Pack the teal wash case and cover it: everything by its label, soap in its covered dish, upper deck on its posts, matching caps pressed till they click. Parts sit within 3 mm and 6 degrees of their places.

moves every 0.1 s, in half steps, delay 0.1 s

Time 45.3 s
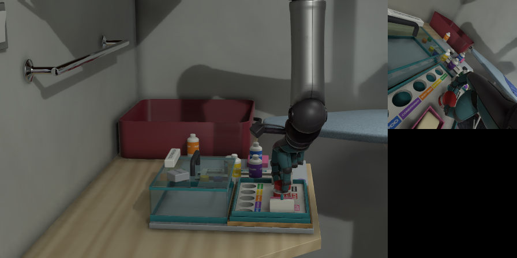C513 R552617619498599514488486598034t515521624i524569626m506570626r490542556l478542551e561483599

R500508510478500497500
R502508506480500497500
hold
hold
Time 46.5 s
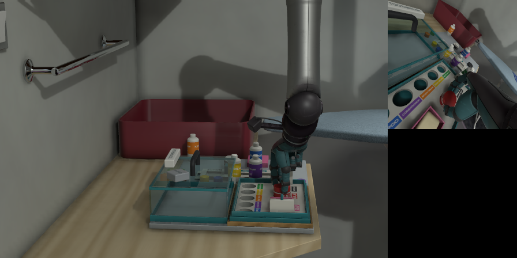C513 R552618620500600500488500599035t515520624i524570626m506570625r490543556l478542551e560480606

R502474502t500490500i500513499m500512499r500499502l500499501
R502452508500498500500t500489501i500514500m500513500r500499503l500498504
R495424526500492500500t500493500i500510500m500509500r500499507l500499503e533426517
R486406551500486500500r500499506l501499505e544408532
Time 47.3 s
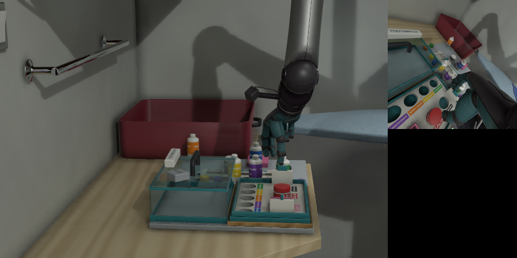C513 R548602631500600500476500597060t515509624i524584626m506584625r490540563l479539558e568463614

R454498642500458502500r500500502l500500501e502502582
R456512642500458500500e498516596
R458524642500458500500
R458532640500458500500
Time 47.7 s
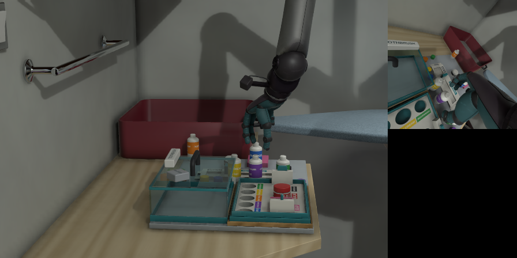C513 R540600653500600499454500589060t515509624i524584626m506584625r490540566l479539560e569462627

R458538640500458502500
R456544636500458502500
R458550632500460502500
R462554624500464502500
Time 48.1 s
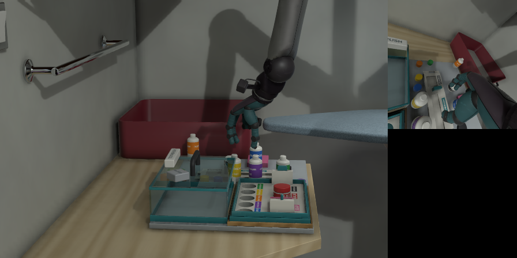C513 R532606676500600499435501576060t515509624i524584626m506584625r490540566l479539560e571468648

R471552599500472502500
R479544569500480502500
R488528537
R495514516
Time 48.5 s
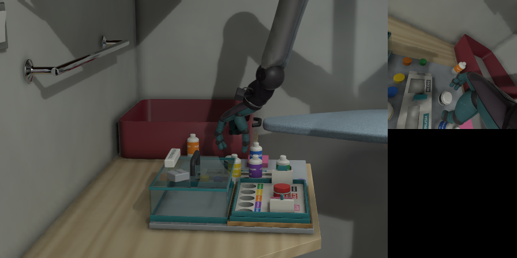C513 R527614693501600499423501563060t515509624i524584626m506584625r490540566l479539560e575479666

hold
hold
hold
hold
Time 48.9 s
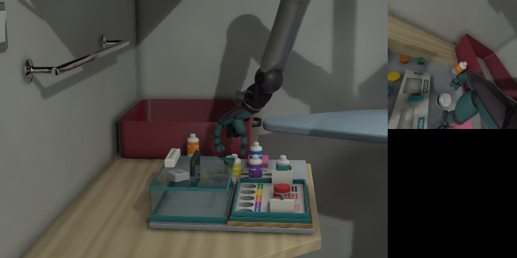C513 R526616695500600499421501562060t515509624i524584626m506584625r490540566l479539560e576481669

hold
hold
R500498496
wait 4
R502514500t500506500i500495500m500495500
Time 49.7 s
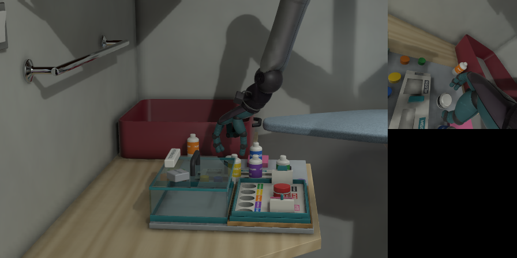C513 R526616695500600499421500562060t515509624i524584626m506584625r490540566l479539560e576481669

R502528500502500500500
R502538500i500495500m500495500
R502536500t500504500i500495500m500495500
R504526500t500504500i500495500m500495500
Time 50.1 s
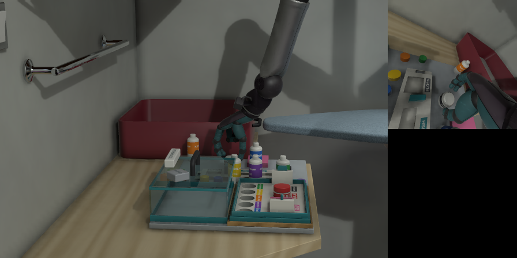C513 R526621695500600500421500562049t515515624i524579626m506579625r490540566l479539560e575484669

R504514500i500494500m500495500
Rt500504500i500494500m500495500
Rt500504500i500494500m500495500
Rt500504500i500494500m500495500
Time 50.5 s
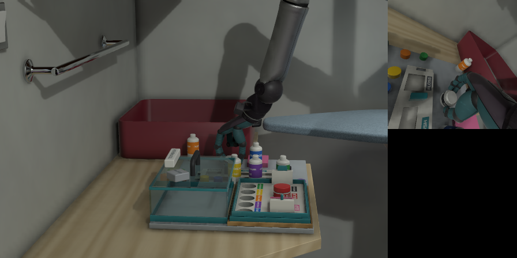C513 R526623695500600500421500562038t515519624i524572626m506573625r490540566l479539560e574487670

Rt500501500i500494500m500495500
Rt500503499i499498499m500499499
Rt501510498i499496498m500497498r500500498l500500498
Rt502518497i499494498m500495498r500500497
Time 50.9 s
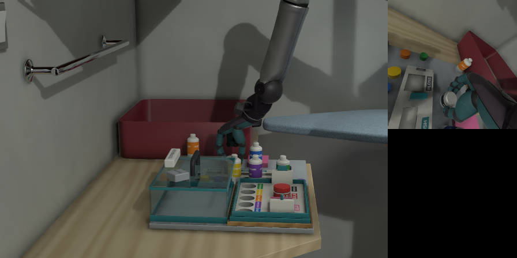C513 R526623695500600500421500562035t515519624i524569626m506570625r490540566l479539559e574487670

Rt502518496i499492498m500493498l501500497
Ri499491498r500500497
Ri499490498m500491497r500500497l501501497
R502488498500498502500t501516497
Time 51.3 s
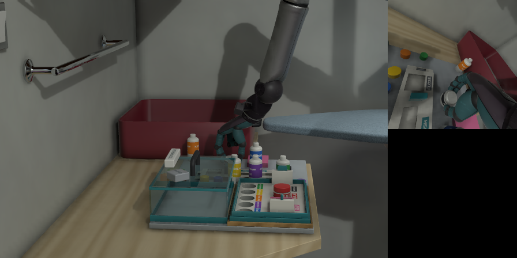C513 R526623695500600500421500562033t515522624i524570625m506570625r490540562l479539556e574488670

R504472496500496502500r500500497l500500498
R511448481500490500500l500500498
R520424459500480500500t501518496m499492498r500501497l500500498
R531412435500468500500
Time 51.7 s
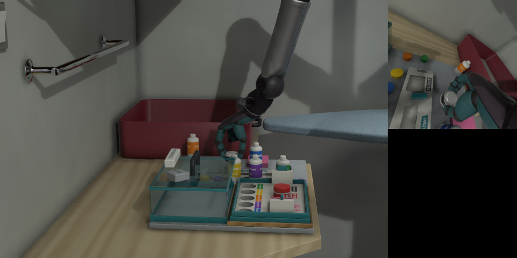C513 R527618693500600500419500559033t515521624i524569625m507569625r491540559l479540554e576484670

R538412418500460500500l500501498
R544420406500456500500r499501498
R546430402498454500500
R546438402498452500500
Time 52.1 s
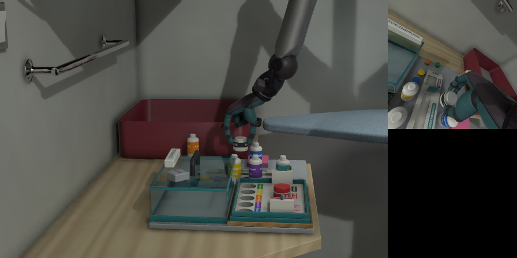C513 R532605680500600501409499541033t515521624i524569625m506569625r490542557l479541551e583470670

R546446402498452500500r500502499l500501499
R546454402500450500500
R545462400500452500500
R546470402500452500500
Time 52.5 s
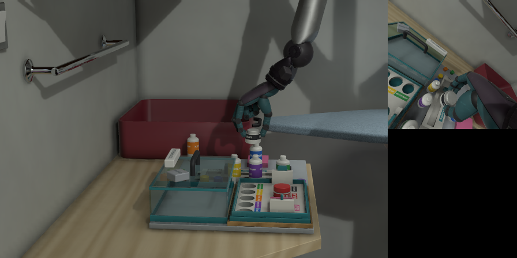C513 R539596664499600500401499515033t515521624i524569625m506569625r490543556l478542551e591461671

R547480400498452500500
R548492402498452500500e517498515
R548504402498452500500e503512516
R544526406498454500500e481532515
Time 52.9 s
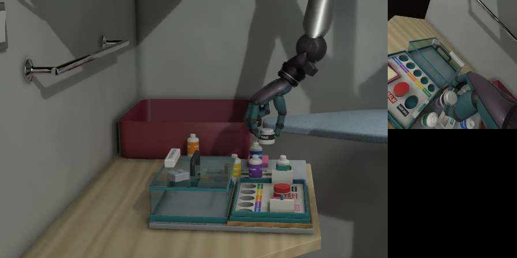C513 R547593648499600500401500488033t515521624i524569625m506569625r490543556l478542550e595458671

R540554412500456500500e457560514
R531582431500466500500
R522604453500478500500
R513604475500488500500
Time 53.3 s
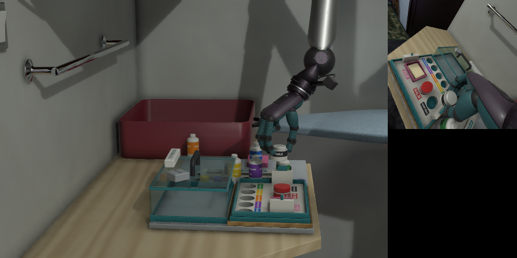C513 R552603635500600500406500466033t515521624i524569625m506569625r490543556l478542550e590466673

R508584490
R506556496500498500500
R504530500
hold
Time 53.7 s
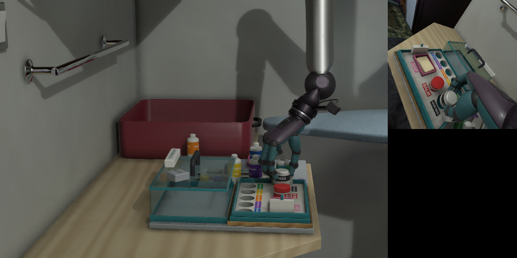C513 R553616633500600500407500462033t515521624i524569625m506569625r490543556l478542550e582480675

hold
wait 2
R502500500
R502504500
R502512500
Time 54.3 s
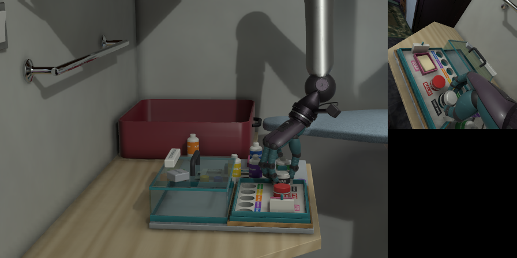C513 R553617633500600500407500462033t515521624i524569625m506569625r490543556l478542550e581482676

R502520500
R502526500
R502524500
R502518498
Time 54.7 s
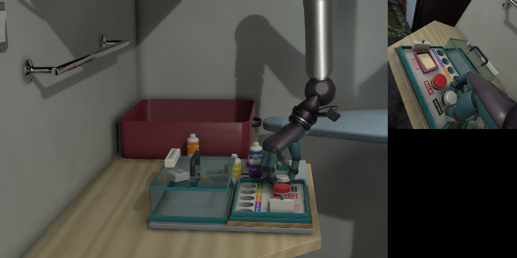C513 R553620633500600500407500462033t515521624i524569625m506569625r490543556l478542550e580485676

hold
hold
R502500500
hold
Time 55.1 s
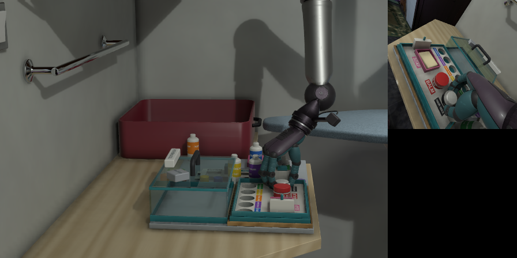C513 R553622633500600500407500462033t515521624i524569625m506569625r490543556l478542550e579488676

hold
hold
hold
R502500502
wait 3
Rt501513497i499493498m500494498
R502498500t500504499i499498499m500498499
Rt500499500i500501500m500501500
R502492500t500497500i500503500m500503500
R502478500t500495500i500505500m500505500
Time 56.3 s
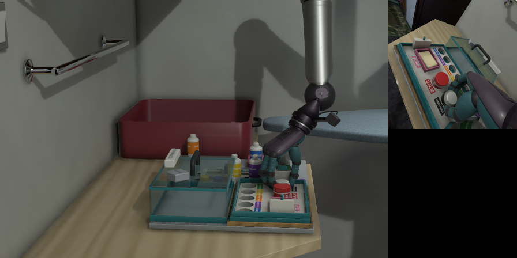C513 R553622633500600500407500462035t515520624i524570625m506570625r490543556l478542550e580488676

R502460496500502500500t500494500i500508500m500508500r500498504l500499503
R499440480500508500500t500497500i500506500m500506500
R496432458500516500500r500498507l501498506
R491442430500528500500t500501500l500499503
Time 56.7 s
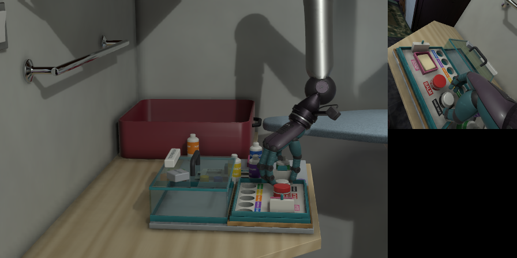C513 R553617632500600500407500464048t515514624i524577625m506577625r490542558l478541553e580482675

R490462406500540500500r500500503
R489486392500546500500r500500502l500500502
R489504388500548500500r500500502
R491520390502548500500e428548379
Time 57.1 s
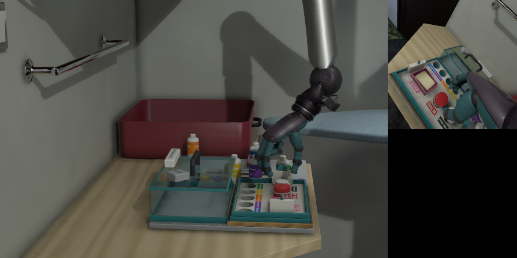C513 R551610619500600499402500482048t515515624i524578625m506578625r490541563l478540556e572476659

R493530396502546500500r500500502l500500502e437558389
R496532418502536500500
R499530442502526500500r500499501l501500501
R501520468500516500500l501500501
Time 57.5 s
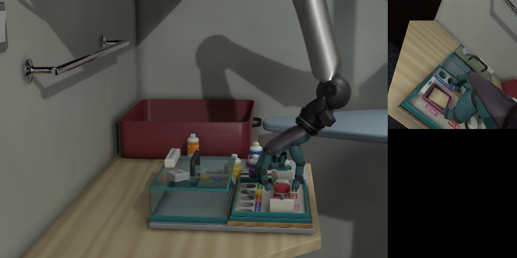C513 R549614602500600500400500507048t515515624i524578625m506578625r490541565l478540559e561484641

hold
hold
hold
hold
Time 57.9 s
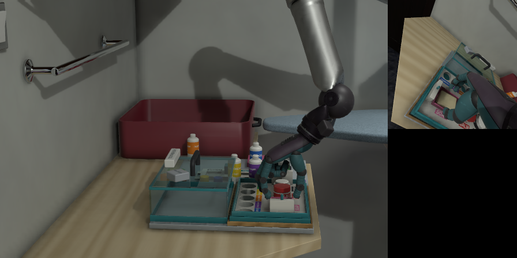C513 R549616598500600500401500514048t515515624i524578625m506578625r490540566l479540560e559488636

Rt500512500i499488500m500488500
hold
Rt500511500i500488500m500488500
Rt500510500i500489500m500489500
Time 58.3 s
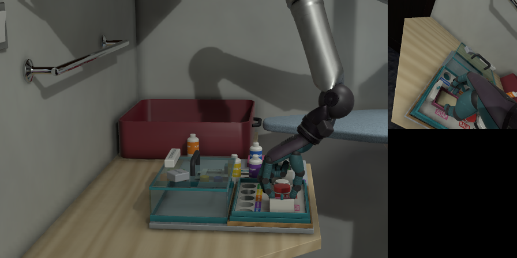C513 R549616598500600500401500514028t515525624i523568625m506568625r490540566l479540560e559488636

Rt500509500i500495500m500495500
Rt500503500i500495500m500495500
Rt500504500m500497500
Rt501504499i500496499m500496499
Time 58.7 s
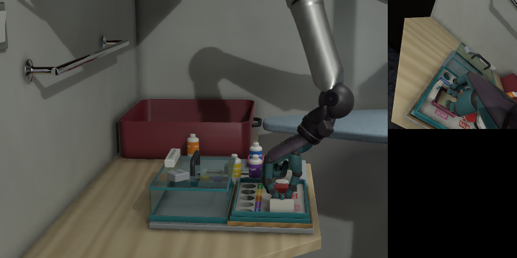C513 R549616598500600500401500514012t515533624i524561625m506561625r490540566l479540560e559488636

Rt500502500i500499500m500499500
Rt501506498i499496499m500497499r500500499l500500499
Rt500499500i500501500m500501500r499500500l500499500
Rr500500501
Rr500500501
hold
